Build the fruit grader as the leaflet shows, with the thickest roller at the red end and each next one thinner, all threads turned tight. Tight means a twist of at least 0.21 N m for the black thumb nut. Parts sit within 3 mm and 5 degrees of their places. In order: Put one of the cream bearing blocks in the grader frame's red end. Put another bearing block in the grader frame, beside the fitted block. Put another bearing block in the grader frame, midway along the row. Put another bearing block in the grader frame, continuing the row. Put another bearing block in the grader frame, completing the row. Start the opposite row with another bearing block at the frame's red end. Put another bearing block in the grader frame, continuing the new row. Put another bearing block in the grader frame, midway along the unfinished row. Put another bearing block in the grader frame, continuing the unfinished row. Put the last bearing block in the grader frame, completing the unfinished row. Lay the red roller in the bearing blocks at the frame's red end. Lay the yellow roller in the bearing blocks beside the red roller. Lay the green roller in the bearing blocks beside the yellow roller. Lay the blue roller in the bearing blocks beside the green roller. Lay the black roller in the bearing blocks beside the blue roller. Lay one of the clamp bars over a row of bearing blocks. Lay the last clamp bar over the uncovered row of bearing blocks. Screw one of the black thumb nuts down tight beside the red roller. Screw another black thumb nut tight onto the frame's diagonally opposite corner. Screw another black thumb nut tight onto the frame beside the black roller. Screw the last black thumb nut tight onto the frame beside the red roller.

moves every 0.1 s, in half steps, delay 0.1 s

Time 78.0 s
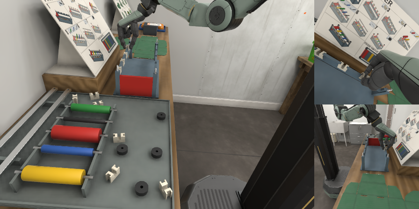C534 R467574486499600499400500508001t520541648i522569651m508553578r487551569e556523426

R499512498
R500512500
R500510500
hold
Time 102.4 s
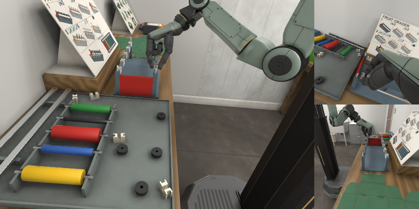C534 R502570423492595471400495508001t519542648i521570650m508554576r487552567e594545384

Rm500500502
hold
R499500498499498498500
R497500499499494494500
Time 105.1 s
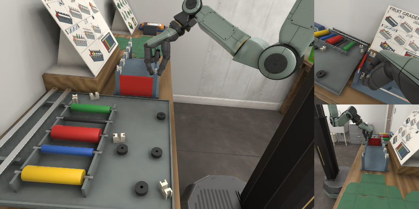C534 R502577423500596471400501502001t520542648i522570650m508554576r487551568e592545386

Rt500504499i500496499
Rt500499500i500501500r500500501
Rr500499501
Rt500499500
Ri500501500
Rt500499500i499502500
Rt500495500i499505500m500500502r500500501
Rt500494500i499505500m500499506r500498505
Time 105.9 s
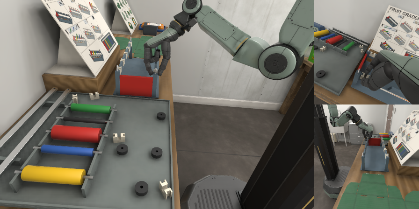C534 R502577423500596471400501502005t520539649i521572650m508554576r487551569e592545386

Rt500497500m500499504r500499506
Rm500499508r500499507
R500488500r500499506
R499470498500502500500m500500506
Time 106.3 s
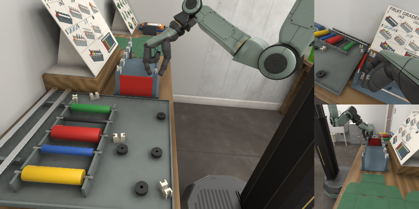C534 R502576423501596471400501502010t520535649i521577650m508552584r487549576e592545386

R489446494504512500500r500499503
R475426487509524500500m500500503
R456436480511532500500
R438466472513536501500
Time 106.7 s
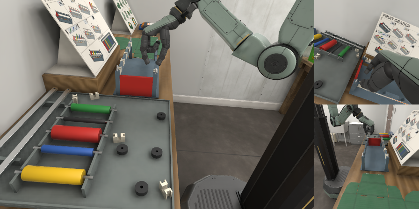C534 R498564421497597475401501515010t520535649i521577650m508552589r487548580e591545386

R427484468513540501500
R427492466514542503500
R427496468516542502500
R430502469516540502500
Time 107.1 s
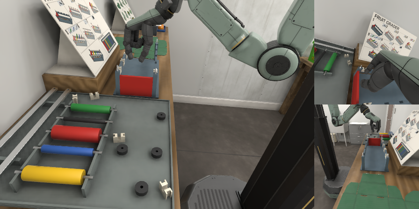C534 R482560415491599487411498545010t520535649i521577650m508552589r487548580e588545384

R425504467517542504500
R420506465517546504500
R419506463518546501500
R427520466516540502500
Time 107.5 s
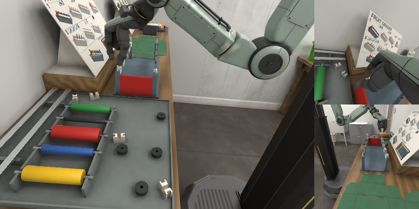C534 R465561409488599503431490571010t520535649i521577650m508552589r487548580e577543382

R438536472513532501500
R446546476512530502500
R460560483509524500500
R478578490504514500500
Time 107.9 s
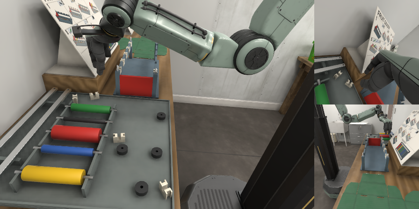C534 R451569403490598516451482585010t520535649i521577650m508552589r487548580e561538377

R492578497503506501500
R500564500
R503536501
R503514501
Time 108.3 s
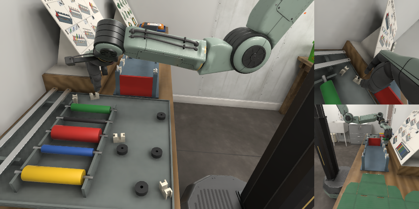C534 R450584402491598518455480587010t520535649i521577650m508552589r487548580e558537375

hold
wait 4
R502500499
hold
hold
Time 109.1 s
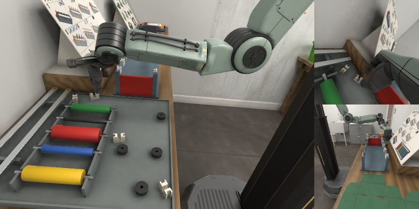C534 R450585402491598518455480587010t520535649i521577650m508552589r487548580e558537376

R494518502
R491536504
R489542505500498500500
R488536503
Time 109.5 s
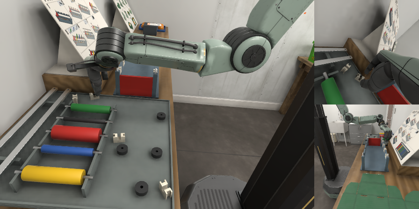C534 R449589403491598518455480587010t520535649i521577650m508552589r487548580e557536376

R494520501
Rm499501501
hold
hold
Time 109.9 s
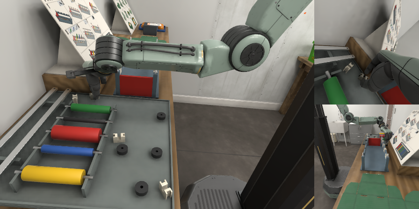C534 R447592403490598519454478586010t520535649i521577650m508552590r487548580e556536375

Rt499504500i500497500
Rt500505500i501495500
Rt500505500
R499516503t500505500i500495500
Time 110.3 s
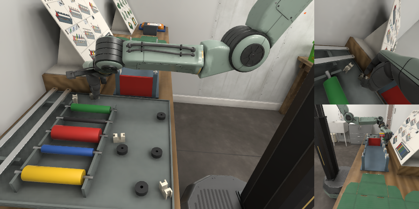C534 R448592403490598520455478586006t519538649i521574650m508553590r487548580e556536375

Rt500505500i500496500
Rt500505500i500495500
Rt500501500i500499500
Rt500505498i501494498m500500499r500500499
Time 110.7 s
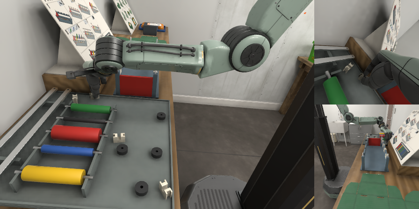C534 R448592403490597520455478586000t520543649i521570651m508553590r487548580e556536375

Rt501509496i502490496m500500496r500500496
Rt501511496i502489496
R500504500t501505498i501495498m500500496r500500496
R502484499t500504499i500496499m500500496r500500497
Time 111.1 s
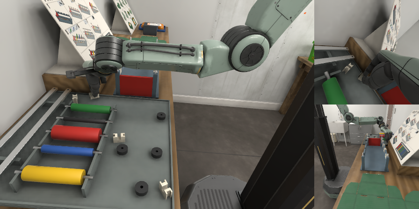C534 R447592404490598519455478586000t520546647i522566649m508553587r487548576e556536376

R500452500497494499500i500495499m500500496r500500497
R500416500497486499500t500506498i501494498m500500496r500501497
R503392501497476499500t500507498i501493497m500500496r500501497
R507384506499470498500t501508498i502491497r500501497
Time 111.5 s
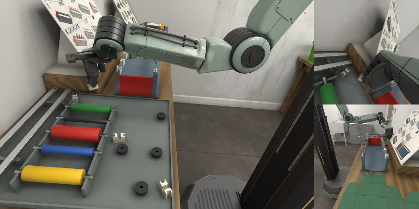C534 R447579403489598517448480583000t520547647i522566649m508553582r487549572e558537376

R518396516498466496500t501508498i502490497m500500497r500501497
R540422533498462496500m500500497
R565448548499462498500t500508497i501489496m500501497r500501498
R580480559497462499500r500502499
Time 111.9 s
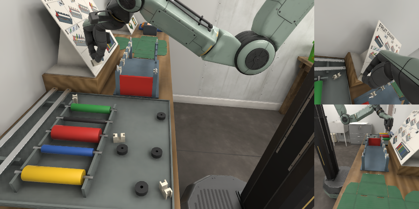C534 R454559408487598513427482566000t520548647i523566650m508553578r487550569e564539380

R589504564497460497500
R586516563498460496500
R578518560499464498500
R576518559499468498500
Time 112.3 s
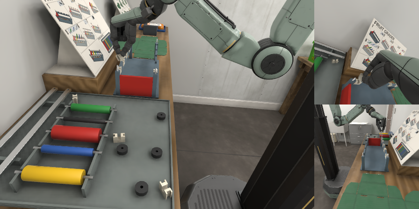C534 R472559421486599507410484541000t520548647i522566650m508554576r487552568e582544384

R575518557499470498500
R577518556498470496500
R577518558498474496500
R575520557499478498500
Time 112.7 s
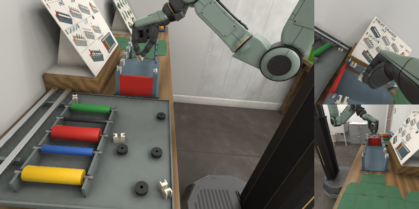C534 R489563434485599503403485519000t520548647i522566650m508554576r487552568e591545385

R565524548499482498500
R545530533501490497500
R525528517501496497500
R509514507
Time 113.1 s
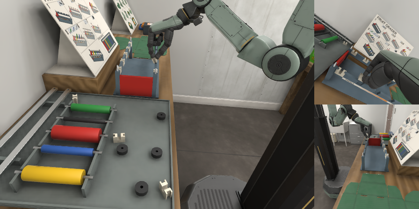C534 R502568443485599501401485508000t520548647i522566650m508554576r487552568e594545384

hold
R503504501
hold
R503502501
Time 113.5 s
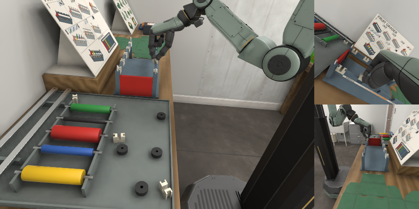C534 R502569443485599501401485508000t520548647i522566650m508554576r487552568e595545384

R501496502
R501490502
R500486500
R502490499499500498500
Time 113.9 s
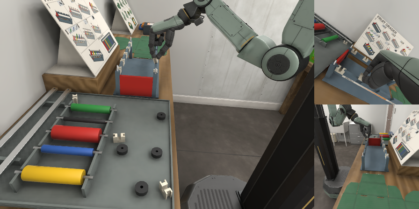C534 R502567444485599501401485508000t520548647i522566650m508554576r487552568e594545385

R499494498
hold
hold
hold
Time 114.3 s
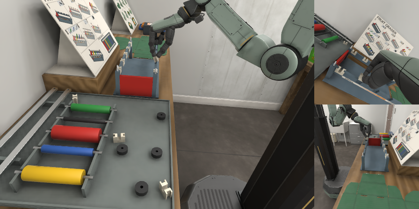C534 R502566443486599501401486508000t520548647i522566650m508554576r487552568e594545385

R503502501499500503500
R503502501497502508500
R504504500494502511500
R505506502492502512500
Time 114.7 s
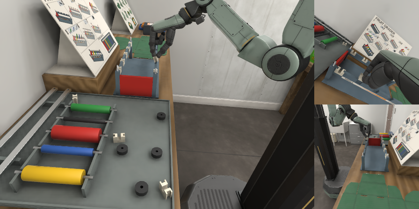C534 R503566444482598500402482509000t520548647i522566650m508554576r487552568e594545385

R505506502492502512500
R505504502493502514500
R503504503494502511500
R503508501
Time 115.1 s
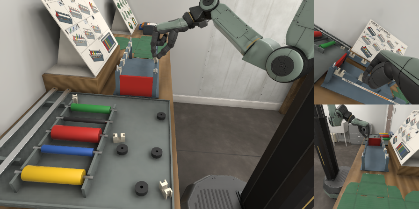C534 R503567444473596494404473512000t520548647i522566650m508554576r487552568e597545382

R502512499
R499512498
R499514498
R500498500
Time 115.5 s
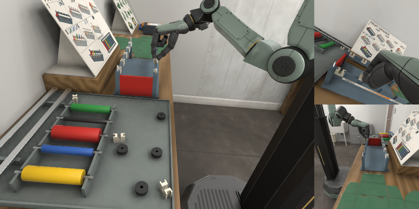C534 R503569444471596494405472512000t521549647i522566650m508554576r487552568e597545381

hold
hold
hold
hold
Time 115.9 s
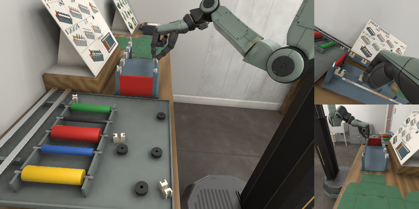C534 R503568444472596493405473512000t520549647i522566650m508554576r487552568e597545382

hold
R500490500
R500482500
hold
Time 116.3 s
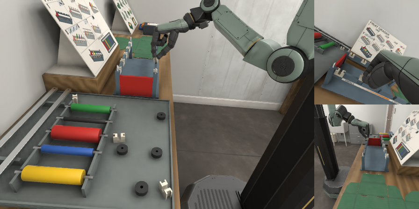C534 R503567444472596494405473512000t520549647i522566650m508554576r487552568e597545382

R502496499
hold
hold
R500500500498498501500
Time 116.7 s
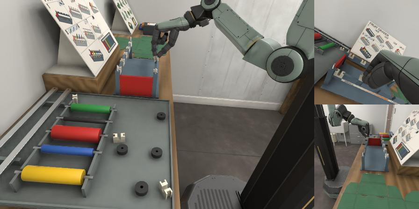C534 R504566444472596494405473512000t520549647i522566650m508554576r487552568e597545382

R499502503494494501500
R500502504489492500500
R500502504487490499500
R502502504487490499500
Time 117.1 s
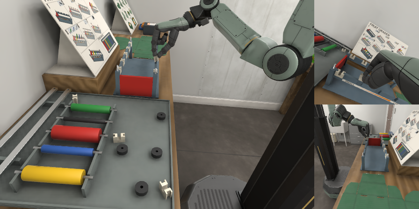C534 R504566444472595487404473509000t520549647i522566650m508554576r487552568e595545385

R502502504487490499500
R502504504486488497500
R500504504486488497500
R500502504487490499500
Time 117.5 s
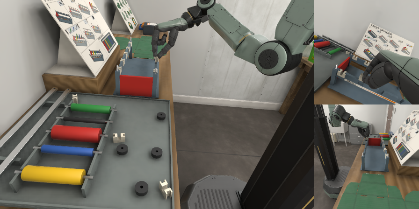C534 R504567444475593474403475504000t520549647i522566650m508554576r487552568e592544391

R501504502
R500508500
R499510498
R500510500
